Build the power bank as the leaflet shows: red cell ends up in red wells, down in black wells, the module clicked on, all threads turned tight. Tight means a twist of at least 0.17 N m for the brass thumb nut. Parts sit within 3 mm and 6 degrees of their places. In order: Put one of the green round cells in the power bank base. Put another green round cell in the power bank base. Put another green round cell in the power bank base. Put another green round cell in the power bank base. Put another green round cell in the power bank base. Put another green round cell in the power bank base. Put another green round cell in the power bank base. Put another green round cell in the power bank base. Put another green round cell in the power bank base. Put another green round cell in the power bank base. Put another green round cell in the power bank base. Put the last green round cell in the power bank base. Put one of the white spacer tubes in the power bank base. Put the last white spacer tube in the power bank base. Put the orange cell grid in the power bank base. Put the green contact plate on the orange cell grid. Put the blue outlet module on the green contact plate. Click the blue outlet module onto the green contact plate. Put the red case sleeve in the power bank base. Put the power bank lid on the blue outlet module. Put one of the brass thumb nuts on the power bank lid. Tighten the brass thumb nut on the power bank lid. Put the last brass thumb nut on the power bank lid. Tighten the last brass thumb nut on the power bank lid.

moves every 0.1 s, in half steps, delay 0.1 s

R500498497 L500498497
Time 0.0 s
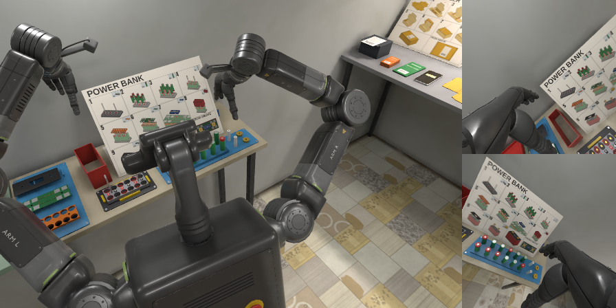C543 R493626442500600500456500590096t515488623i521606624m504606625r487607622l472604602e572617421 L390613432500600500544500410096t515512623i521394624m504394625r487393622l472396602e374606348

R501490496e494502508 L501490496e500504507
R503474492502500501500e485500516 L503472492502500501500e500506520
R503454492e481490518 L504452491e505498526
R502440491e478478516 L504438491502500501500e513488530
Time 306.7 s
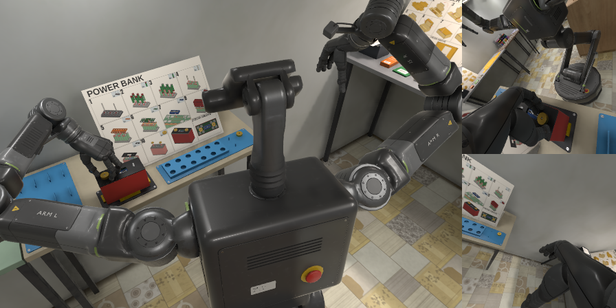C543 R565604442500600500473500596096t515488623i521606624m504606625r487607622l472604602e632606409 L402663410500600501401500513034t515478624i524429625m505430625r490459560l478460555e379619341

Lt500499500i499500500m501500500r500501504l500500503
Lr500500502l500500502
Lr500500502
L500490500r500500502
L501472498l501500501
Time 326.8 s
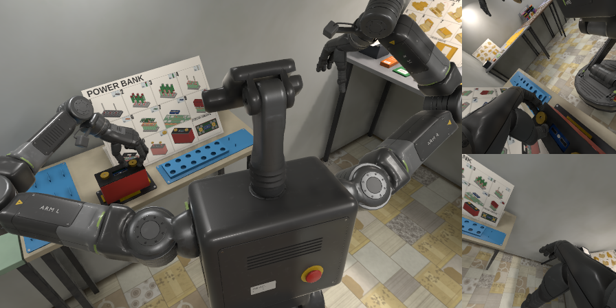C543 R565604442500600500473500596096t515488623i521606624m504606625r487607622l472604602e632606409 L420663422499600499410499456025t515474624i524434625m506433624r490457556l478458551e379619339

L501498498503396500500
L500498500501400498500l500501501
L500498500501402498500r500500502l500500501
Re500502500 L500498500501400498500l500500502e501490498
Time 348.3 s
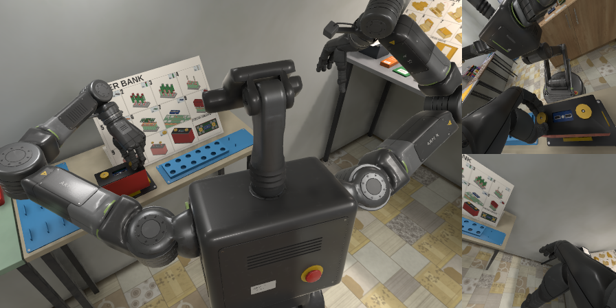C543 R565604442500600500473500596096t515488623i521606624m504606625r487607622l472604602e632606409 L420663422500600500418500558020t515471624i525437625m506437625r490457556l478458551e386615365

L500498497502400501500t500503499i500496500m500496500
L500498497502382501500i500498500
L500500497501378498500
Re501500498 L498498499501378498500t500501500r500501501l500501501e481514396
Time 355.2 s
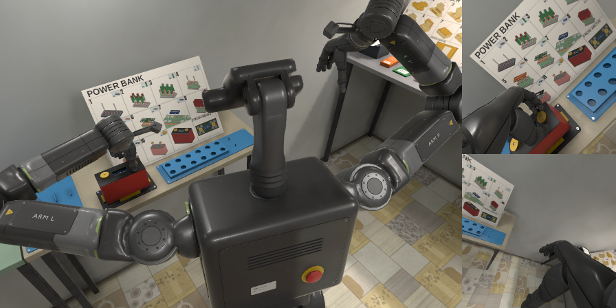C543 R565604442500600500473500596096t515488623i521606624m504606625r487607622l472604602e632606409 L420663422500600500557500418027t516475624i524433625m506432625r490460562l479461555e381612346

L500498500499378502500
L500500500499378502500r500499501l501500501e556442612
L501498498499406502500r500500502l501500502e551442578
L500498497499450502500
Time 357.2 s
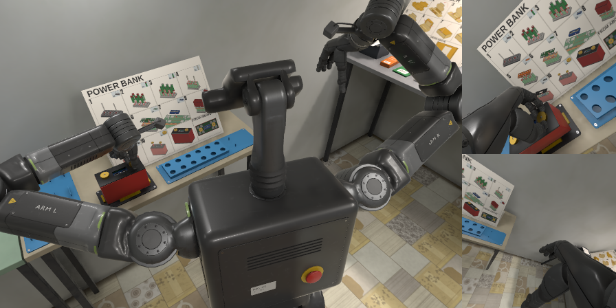C543 R565604442500600500473500596096t515488623i521606624m504606625r487607622l472604602e632606409 L420664422500600499537500407013t517467623i525438625m505440624r491460560l479461555e379615336

L502498501500558500500t499478492i497512496m501508497r500499497l500499498
L502498501500554500500t499481493i497511496m501507497l500499498
L502498501500552500500t498482494i497510497m501506498e500510480
L503498500500552500500t498483494i498509497m500505498r499499499l500499499
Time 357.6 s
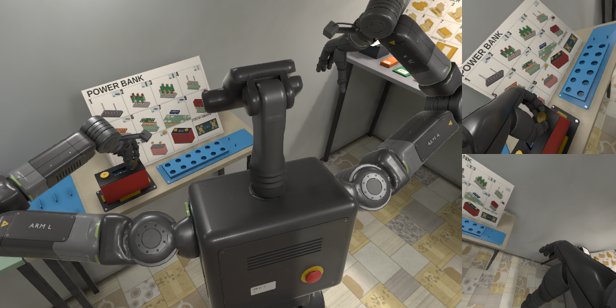C543 R565604442500600500473500596096t515488623i521606624m504606625r487607622l472604602e632606409 L420663422500600500499500400015t517468624i524437625m506440624r491460557l479460552e379619330

L503498500500554500500i498510497
L501498498500554500500t500481493i498511496m500507497r499499499
L500498500500554500500t501478492i497512496m500509496r500498499l500499499
L502498501500552500500t501476491i497514496m500510496
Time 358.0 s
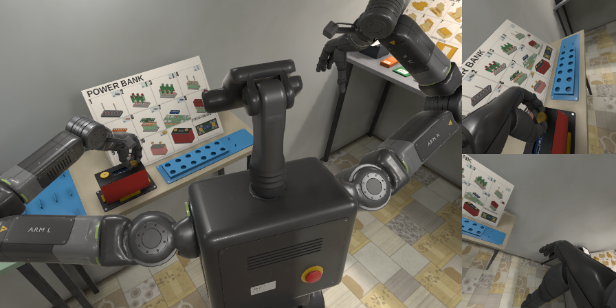C543 R565604442500600500473500596096t515488623i521606624m504606625r487607622l472604602e632606409 L420663422500600500463500407015t515468624i524437625m505439625r490459556l478459551e379620329

L503498500500552500500t501474490i497515495m500511495
L503498500500554500500e502488521
L503498500500554500500t500475490i497514495m501509496
L503498500500554500500t500477491i498513495m501508496
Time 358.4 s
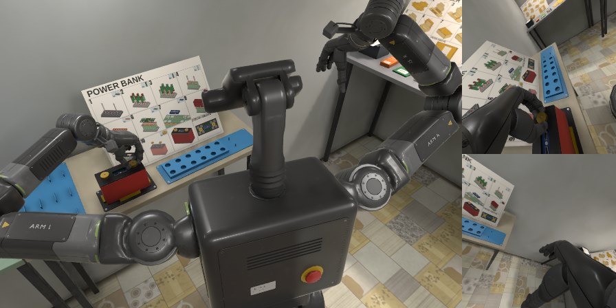C543 R565604442500600500473500596096t515488623i521606624m504606625r487607622l472604602e632606409 L420663422500600500433500426014t516468624i524438625m505440624r490457556l478458551e379618333

L503498500500552500500t499478492i498512496m501507497
L503498500499554502500t498480493m501506498
L504498498499554502500i497511496
L504498498500554500500t498481493i497510496m501505497e508484543
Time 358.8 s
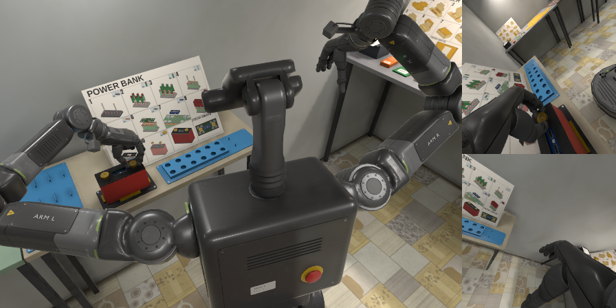C543 R565604442500600500473500596096t515488623i521606624m504606625r487607622l472604602e632606409 L420663422500600500411500454015t517468624i525438625m506440624r490457556l478458551e379617341

L502498497500554500500t497482494m500504498
L502498497499552502500t497483494i498510497
L504498498499540502500t497479492i498512496m500506497
L504498498500528500500t497476491i498514495m501508497
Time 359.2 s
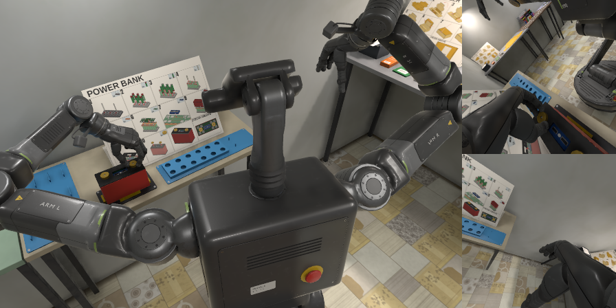C543 R565604442500600500473500596096t515488623i521606624m504606625r487607622l472604602e632606409 L420663422500600500401500487015t517468624i524437625m505440624r490457556l478458551e381615349

L502498497500520500500t497475490
L502498497499520502500t496474490i498515495
L501498498500494500500
hold
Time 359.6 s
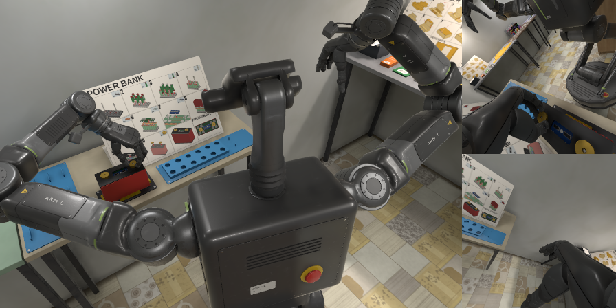C543 R565604442500600500473500596096t515488623i521606624m504606625r487607622l472604602e632606409 L420663423500600500400500500014t518468624i525438625m506440624r490457556l478458551e381615351

Lt495474489
L502498497
hold
L502498497499508502500t495479492i497512496m500505498
L502498497500520500500t495481493i497511496m500504498
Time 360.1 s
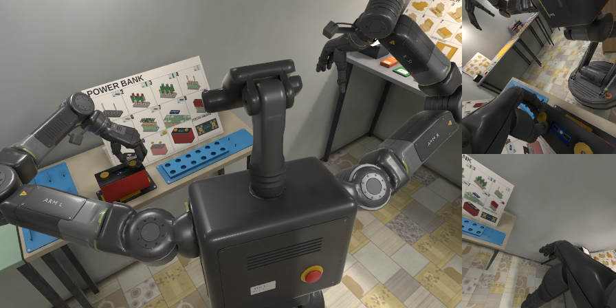C543 R565604442500600500473500596096t515488623i521606624m504606625r487607622l472604602e632606409 L420663423501600500400501494014t517468624i525438625m506440624r490457556l478458551e381615350

L502498497500530500500t495483494i497510496
L501498498500536500500t495484494m500504498
L503498500499532502500e508490529
Lt496480493i498512496m500505498
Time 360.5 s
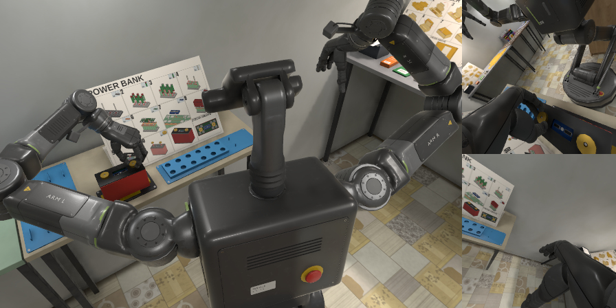C543 R565605442500600500473500596096t515488623i521606624m504606625r487607622l472604602e632606409 L420663423501600500401501513015t516468624i524437625m506440624r490457556l478458551e382615355

Lt497474490i497515495m500508497
Lt497470487i497517493m500509496
hold
Lt497472488i497517494m500508496
hold
Lt497478492i498513496m500506498
Lt498491497i500505498m500502499
Lt500501500i501500500m500499500
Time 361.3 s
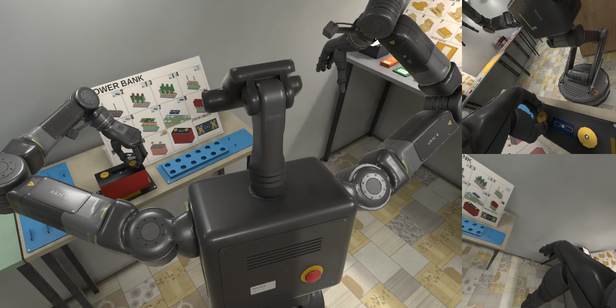C543 R565604442500600500473500596096t515488623i521606624m504606625r487607622l472604602e632606409 L420663423501600500402501518015t516468624i524437625m505440624r490457556l478458551e383614356

Lt500501500i500499500
Lt499501500i499498500m500498500
L501498496t499501500i499498500m500497500
Lt499503500i500496500m500496500
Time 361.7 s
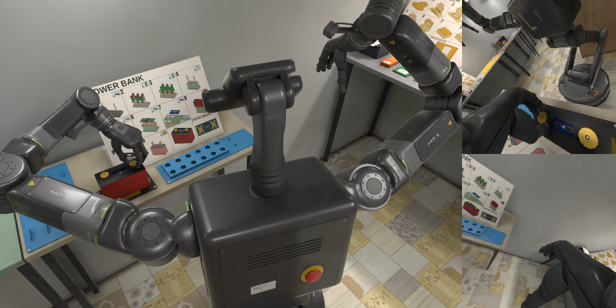C543 R565604442500600500473500596096t515488623i521606624m504606625r487607622l472604602e632606409 L420663423501600500402501518019t517471624i524435625m505439624r490457556l478458551e383614356

Lt499503499i500498500m501496500
hold
Lt499501500m500498501r500501502l500501502
Lm500498501r500501504l500501503
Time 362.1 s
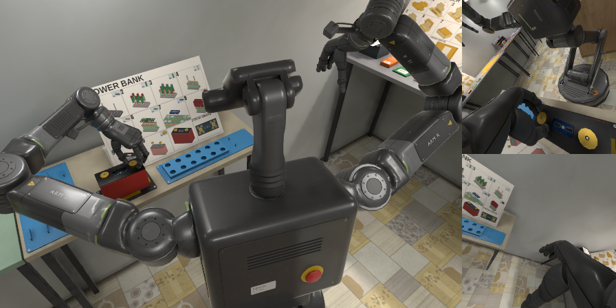C543 R565605442500600500473500596096t515488623i521606624m504606625r487607622l472604602e632606409 L420663422501600500402501518026t516474623i524432625m506435624r490457556l478458551e383614356

Lm500498501r500503505l501502506
Lr500501506l500501504
hold
L501498498502482501500m500499500r500499503l500500502
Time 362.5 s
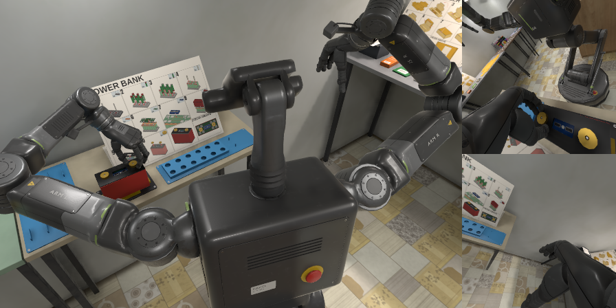C543 R565605442500600500473500596096t515488623i521606624m504606625r487607622l472604602e632606409 L420663422501600500402501518027t516474624i524432625m506433625r490460562l478460556e383614356

L500498497502444501500r500500502
L500498497500412500500t499500500
L500496497501398498500i500499500l500500501e486510409
L501496498501414498500r500500501
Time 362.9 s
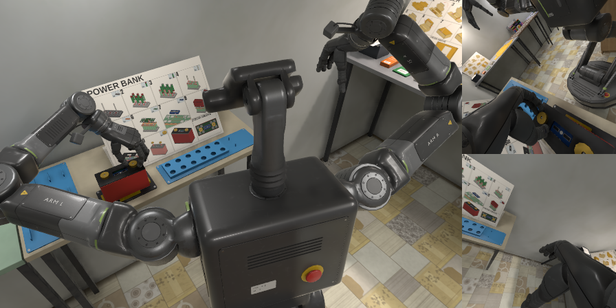C543 R565605442500600500473500596096t515488623i521606624m504606625r487607622l472604602e632606409 L420663422500600500403500477027t515474624i524433625m506432625r490459565l478460558e380616343

L501496498501450498500
hold
Ll501501501
L500498500500500500500
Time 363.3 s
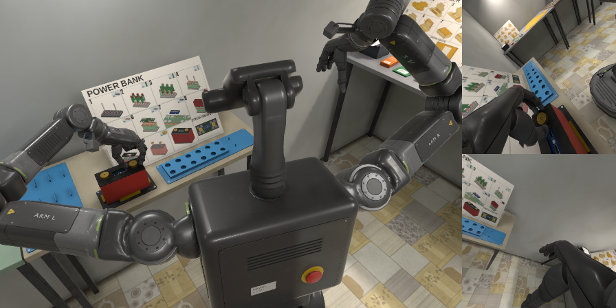C543 R565604442500600500473500596096t515488623i521606624m504606625r487607622l472604602e632606409 L420663422500600500414501449028t515474624i524432625m506432625r490459565l478460558e379617338

hold
Lt500499500i500502500m500502500
L501498498t500496500i500504500m500505500
Li500504500
